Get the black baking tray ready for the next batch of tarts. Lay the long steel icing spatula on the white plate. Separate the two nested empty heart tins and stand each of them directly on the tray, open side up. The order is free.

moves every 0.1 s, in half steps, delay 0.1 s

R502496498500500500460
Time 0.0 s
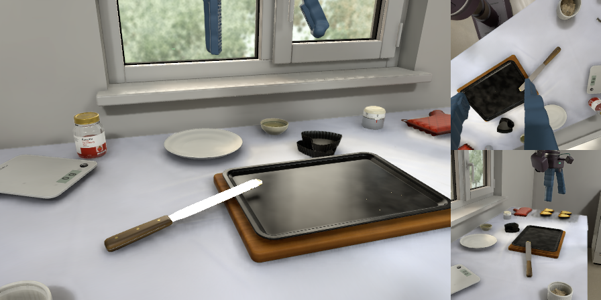C522 R499517372499600501401499513116e519402329

R496508500504504498460
R488526504510512496460
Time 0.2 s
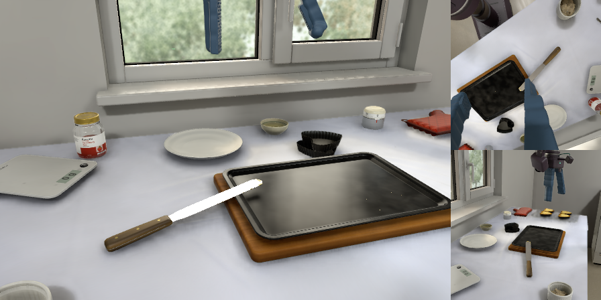C522 R499517373500600502401500515099e518403329

R476544505516520492460
R470556509520526490460
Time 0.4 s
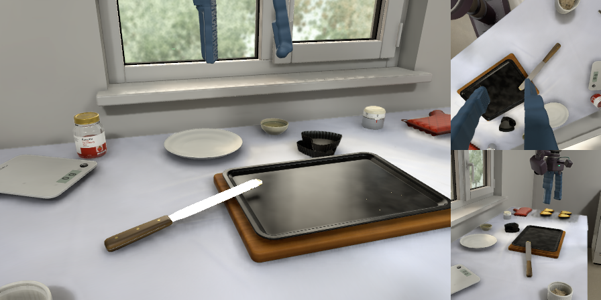C522 R496523374503600507402502522059e511406327

R466560511522528491477
R466560513524528491500
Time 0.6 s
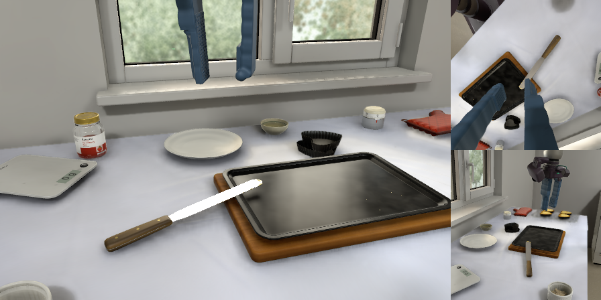C522 R493530375509599513405504532036e502412324

R468560513526528489500
R468560513526528489500
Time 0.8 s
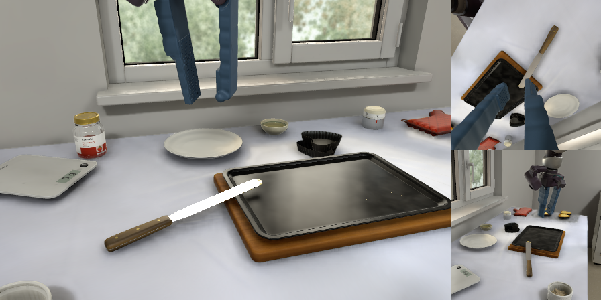C522 R489537377515597521410505543036e492421320

R468562513524528491500
R468562511524528493500
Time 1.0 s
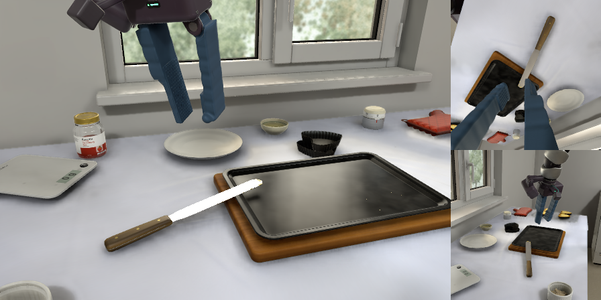C522 R485544378523594527415505553036e484431316

R468564509524528493500
R468564507524526491500e462588509
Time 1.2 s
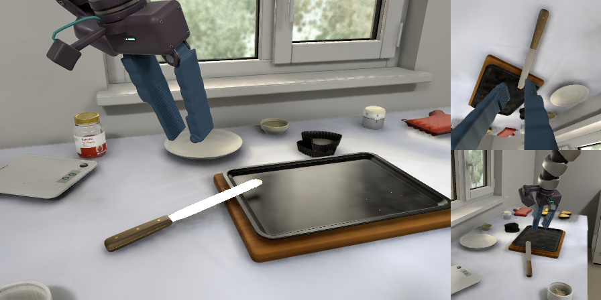C522 R482551380530590532422503562036e480442315

R472560507522524493500e469576527
R476552507520522494500e475572535
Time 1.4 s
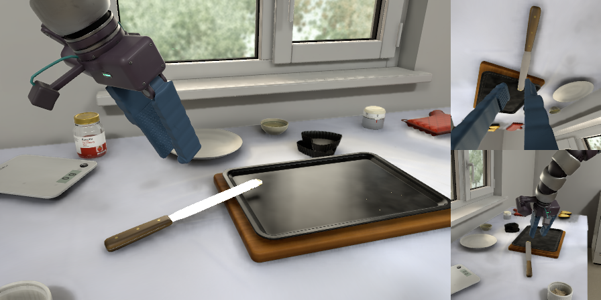C522 R478559380537585536428501570036e476451318

R478546507518520494500e475568537
R478544505516520494500e471566537
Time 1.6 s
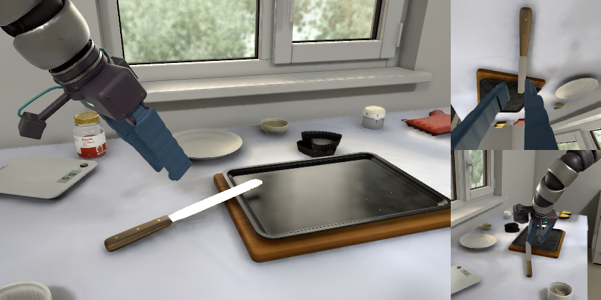C522 R476564381542582539434498575036e473458322

R478546503516520494500e467574535
R480544506516518494500e465576529
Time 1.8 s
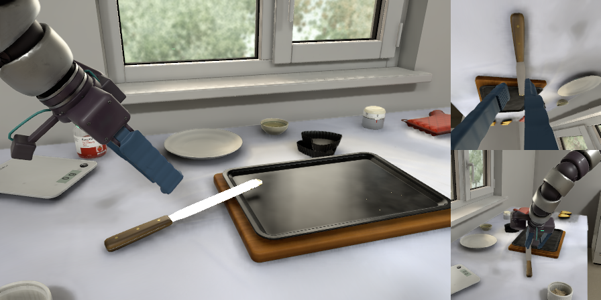C522 R473570382548578540441496580036e470467326

R482540504516516496500e475578523
R492532502514514496500e484570518
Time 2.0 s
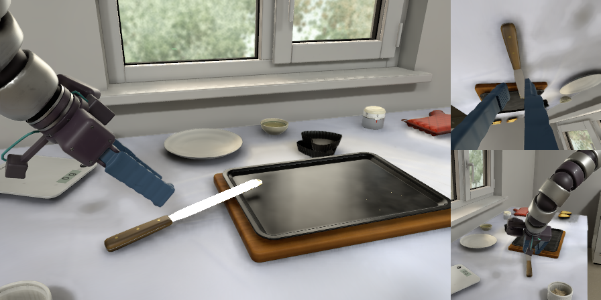C522 R471575383553575541446492584036e467475329

hold
R500500500
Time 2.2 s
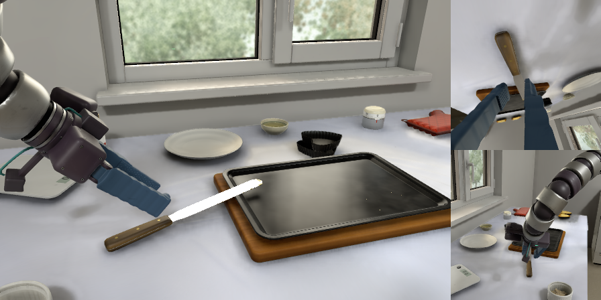C522 R471577383555573541449490585036e466480330

R500496498500500500500
R500498498500500500500
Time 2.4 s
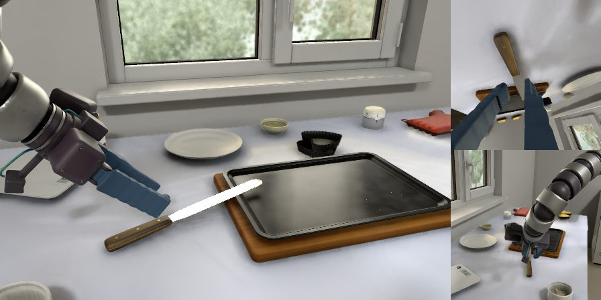C522 R471577383555573541449490585036e466480330

hold
hold
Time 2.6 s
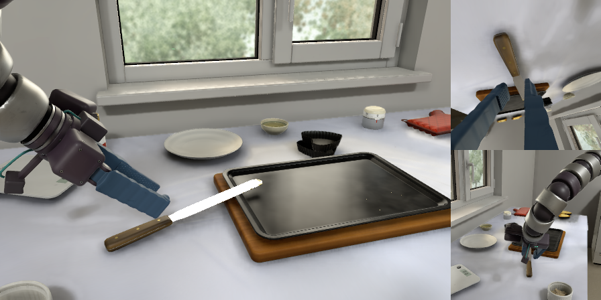C522 R471577383555573541449490585036e466480330

hold
R502494496
hold
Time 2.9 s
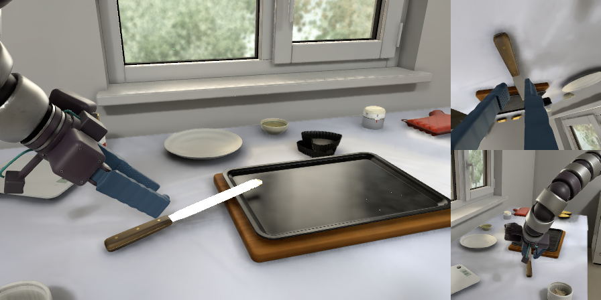C522 R471577383555573541449490585036e466480330

R502494496
hold
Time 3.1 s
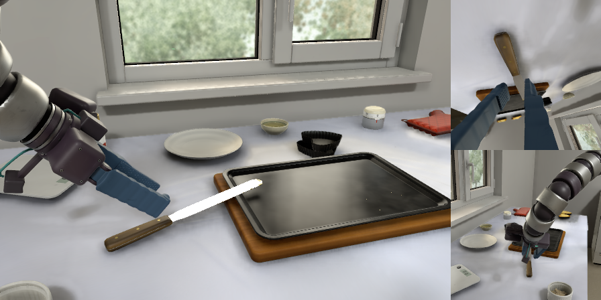C522 R471576383554573542449490585036e466479329

hold
R504500498
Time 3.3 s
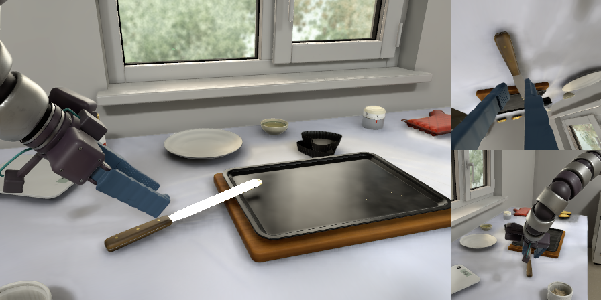C522 R471576383554573541449490585036e466479329

R508514500502500496500
R512530500504500494500
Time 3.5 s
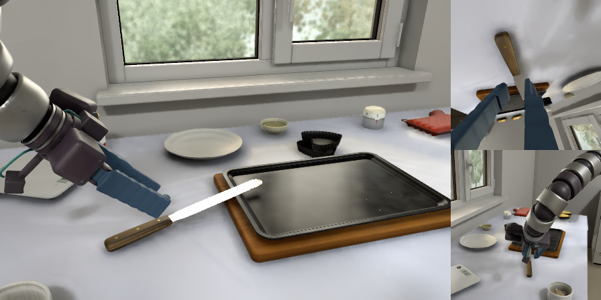C522 R471578383555572542449490585036e465481330

R510538500504500494500
R508538500504500494500
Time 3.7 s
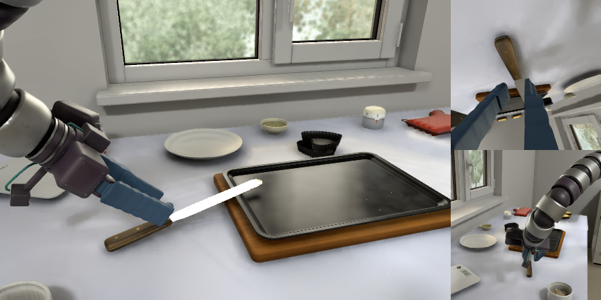C522 R472582383557570543449490585036e465487330

R506534494
R504524492
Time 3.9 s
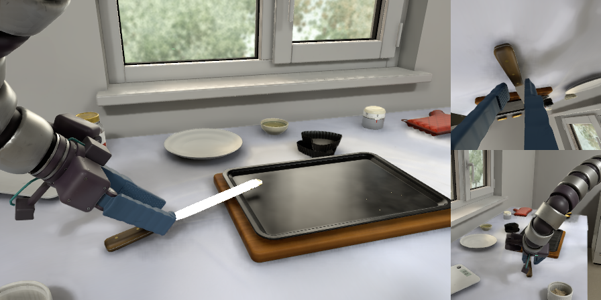C522 R473587383559569543449491585036e464492331

R504510496
hold
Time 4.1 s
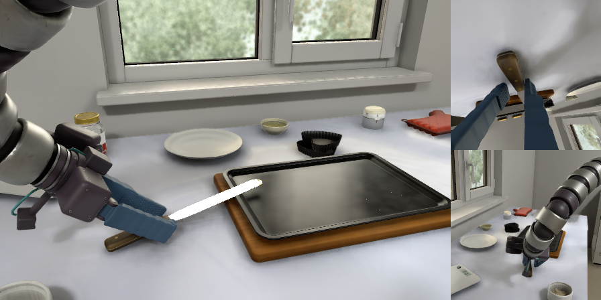C522 R473589383558569543449490585036e464493330

hold
hold
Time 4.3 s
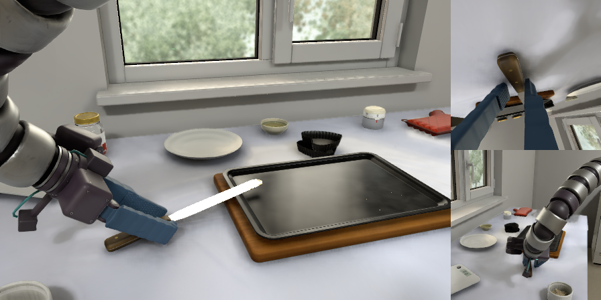C522 R473589383558569543448490585036e464493330

R502496498500500500479
hold
hold
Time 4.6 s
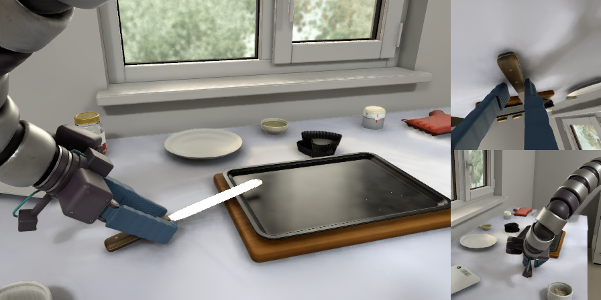C522 R473589383558569543448490585026e464493330

hold
hold
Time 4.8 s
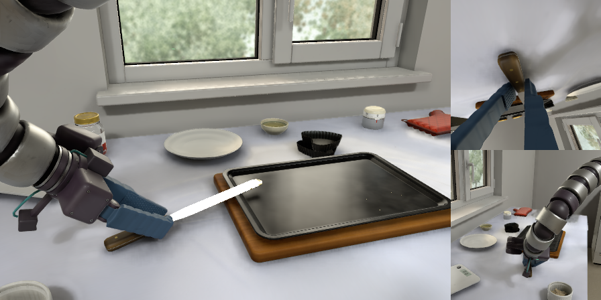C522 R473589383558569543448490585022e464493330

R500496498500500500493
R500496498500500500504
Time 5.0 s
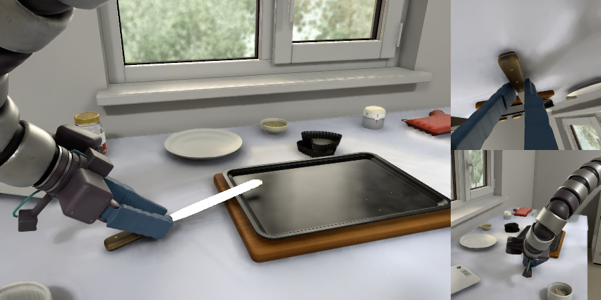C522 R473589383558569543448490585022e464493330

R502496498
hold
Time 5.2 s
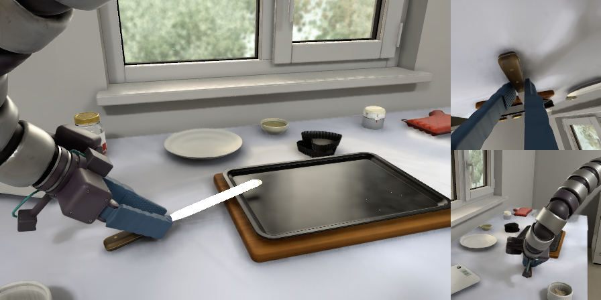C522 R473589383558569543448490585022e464493330

hold
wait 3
R502476500
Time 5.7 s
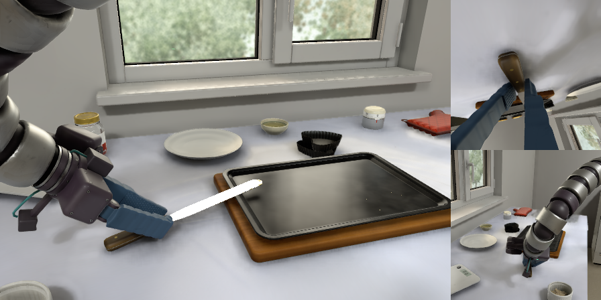C522 R473589383558569543448490585022e464493330

R502454504500498502500
R503438526498488502500
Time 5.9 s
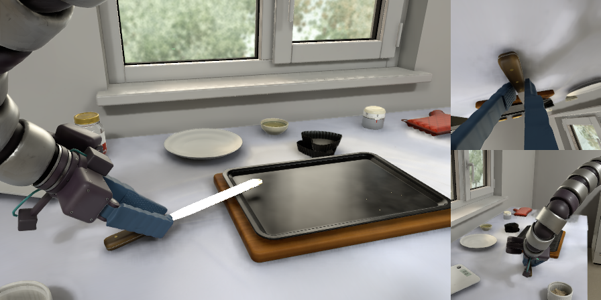C522 R473586383558569543448490585022e465488330

R505434550496480502500
R510448576496476502500
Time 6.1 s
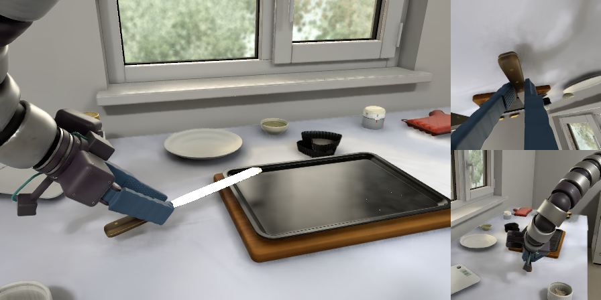C522 R474579387555570546443491581022e467480330

R514466592496474502500
R514478600496470504500
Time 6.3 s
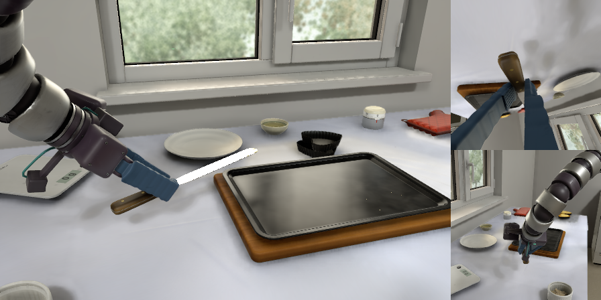C522 R475575396550571550436492576022e470476334

R514488600498468504500
R514494602498468504500
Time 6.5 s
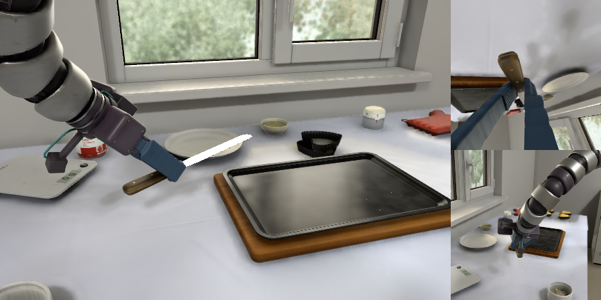C522 R477573408544572554428493569022e474474339

R512496602498470506500
R514496600498470506500
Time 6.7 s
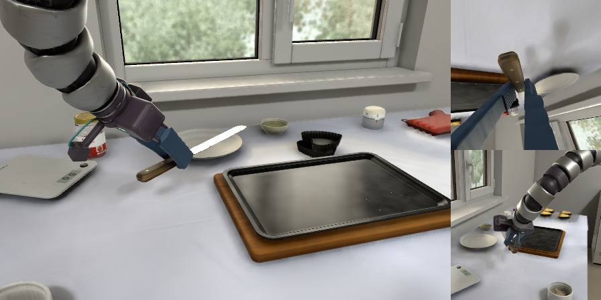C522 R478573419537573557421493560022e479473346

R514496602498468504500
R514498602496468504500
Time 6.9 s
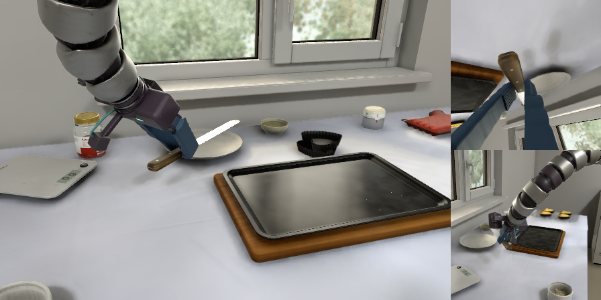C522 R479573431530574560414493551022e485473353

R514502600496470506500
R512506594498470506500
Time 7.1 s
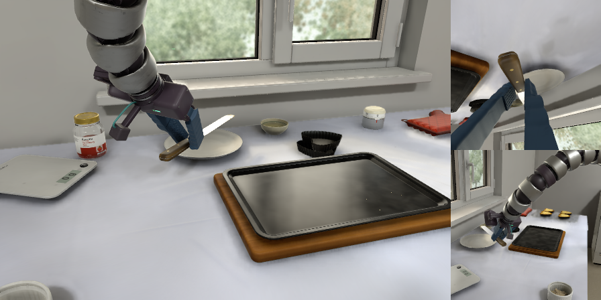C522 R481573442522576561409493542022e491473361

R508510586500472506500
R506518564500478504500
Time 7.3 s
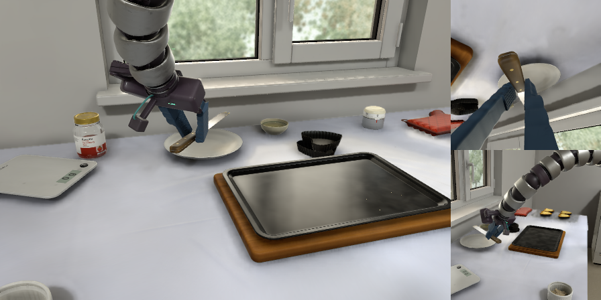C522 R482575452515577562405493532022e497476367

R505522542500482504500
R504512520502490502500
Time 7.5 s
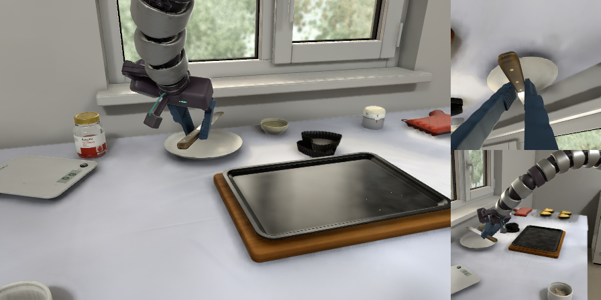C522 R482577459509578562403492525022e500479371

hold
hold
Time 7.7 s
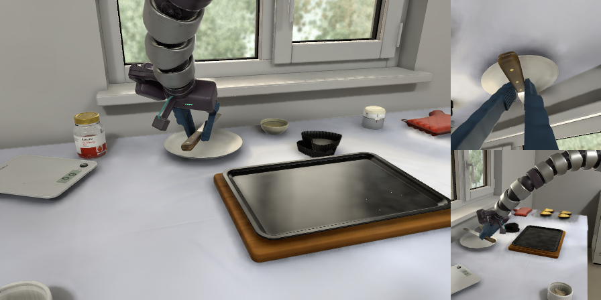C522 R483578461507578563403491522022e501479372

hold
R502498498
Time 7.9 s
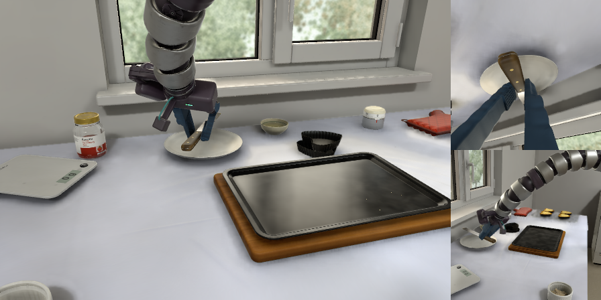C522 R483578461507577563403491522022e501480372

hold
R502502500
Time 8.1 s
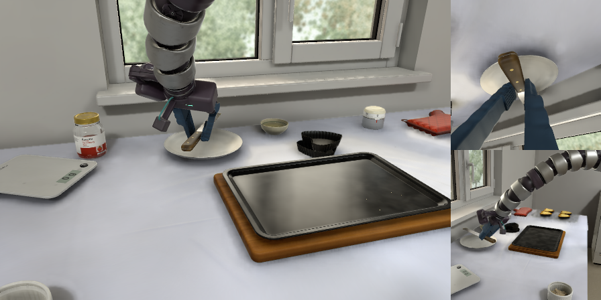C522 R483578461507577563403491522022e501480372

R504514502
R504522504
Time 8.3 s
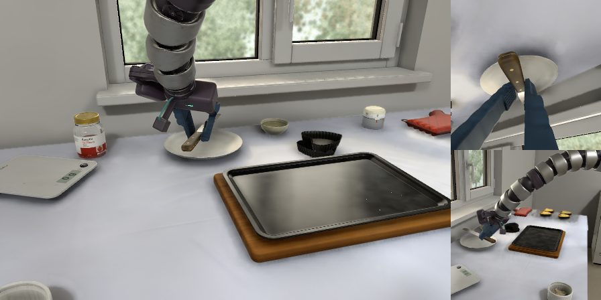C522 R483579461507578563403491522022e501482372

R502520504
R502514502
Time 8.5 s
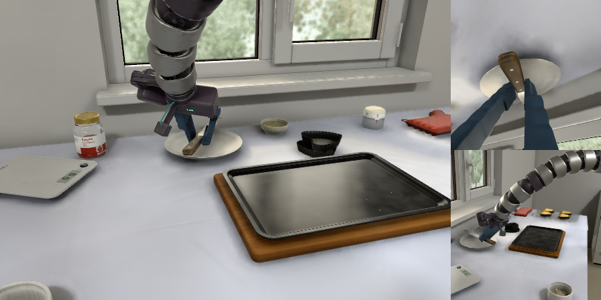C522 R484583461507578562403491522022e502485373

R504512500
R504508498
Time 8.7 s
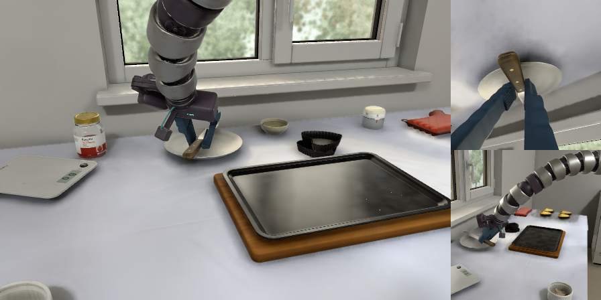C522 R483585462507578563403491522022e502487373

R502502498
hold
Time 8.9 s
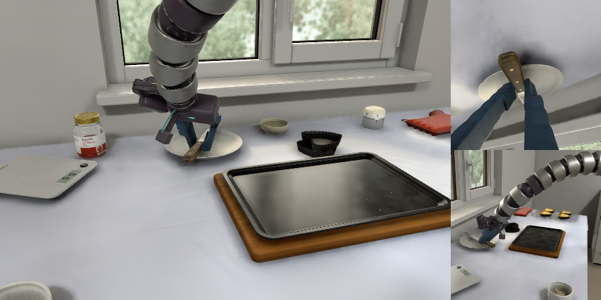C522 R484586462507577563403491522022e502487373

hold
R502496498500500502510
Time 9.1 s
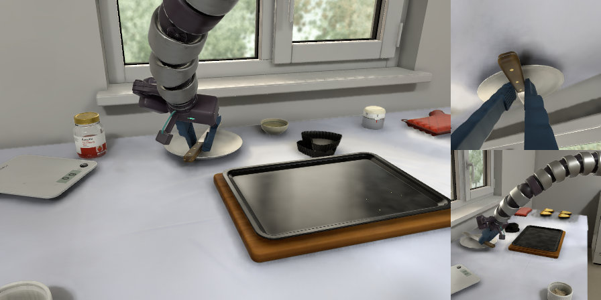C522 R484586462507577563403491522022e502487373

hold
hold
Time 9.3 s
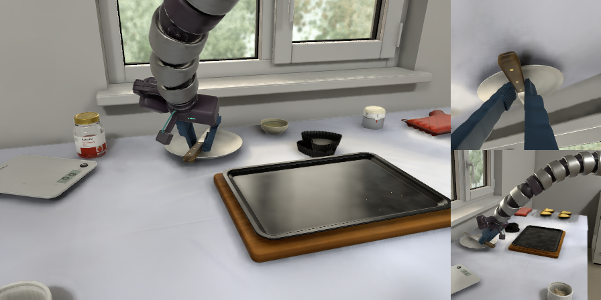C522 R484586462507578563403490522032e503487373

hold
R500492496
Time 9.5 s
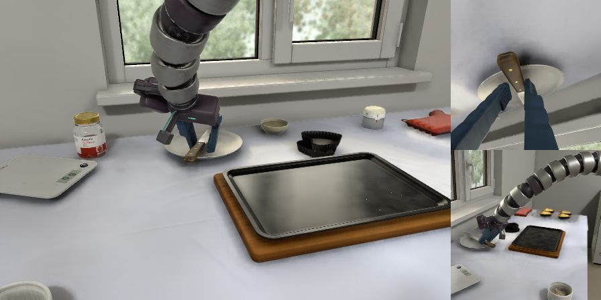C522 R484586462507578563403490522032e503487373

R498476498
R502456500
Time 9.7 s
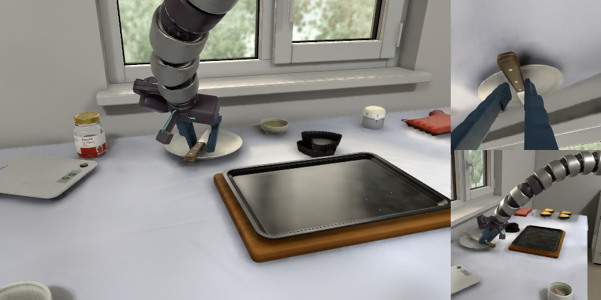C522 R483584462507578563403490522032e502486373

R518436502500504500500
R542424505500510500500
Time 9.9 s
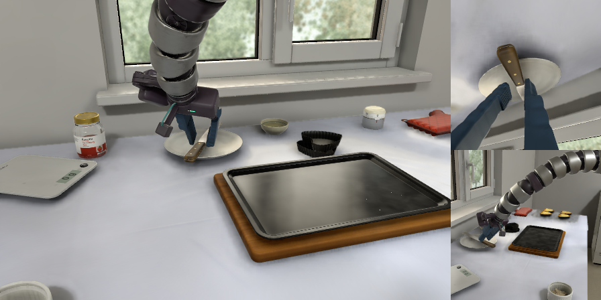C522 R484580462507577563403490522032e502483373

R570440508498514500500
R592460512498514500500
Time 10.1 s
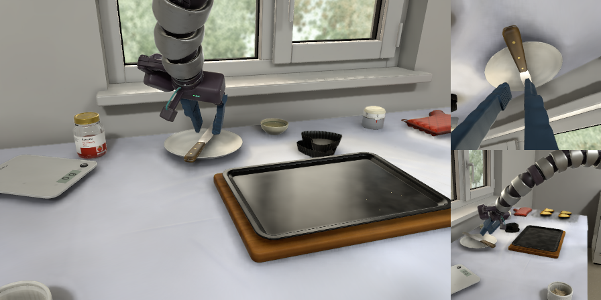C522 R492571463510577562404490528032e505473373

R604478513498514500500
R606488513498514500500
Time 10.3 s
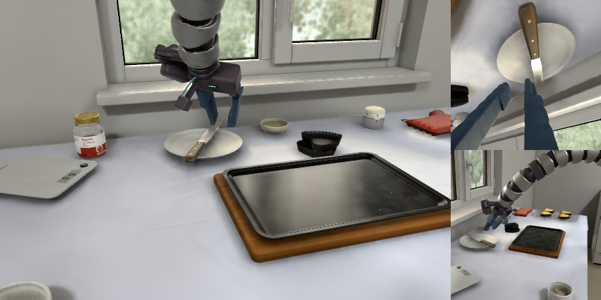C522 R503569465512578561406490532032e511469375

R608494513498516500500
R606496513500516500500
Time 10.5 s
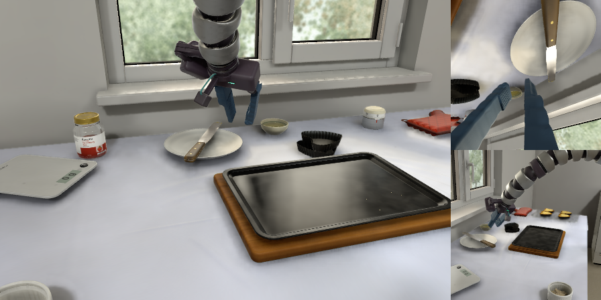C522 R514569466516578560408490538032e516468377

R606496513500516500500
R604496513500514500500
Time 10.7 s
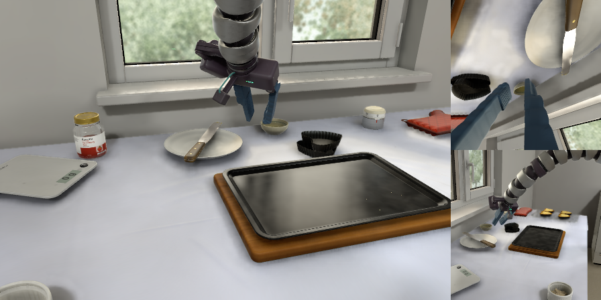C522 R526569468519579559410490543032e522467379

R604496513498514500500
R598498510498514500500
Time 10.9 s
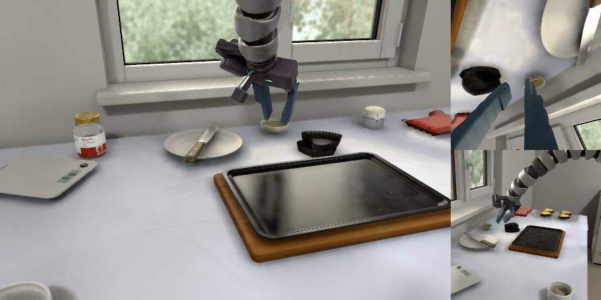C522 R534569469521579558412489546032e526467380

R586500510500512500500
R564500508500508500500
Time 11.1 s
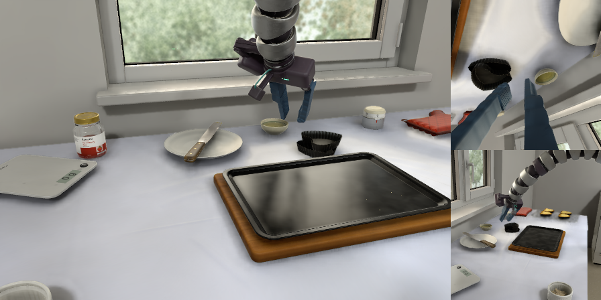C522 R547569471524579556415490552032e534467383

R536498503500506498500
R512496500
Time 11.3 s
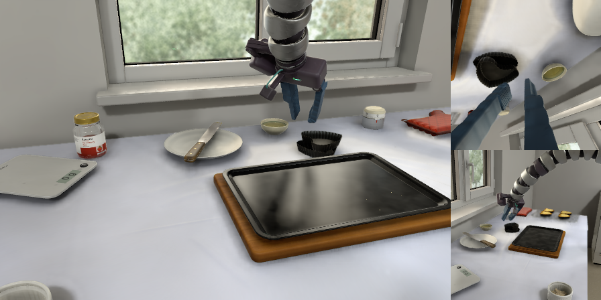C522 R552570471526580555416490554032e537467384

hold
R502496498502500500500
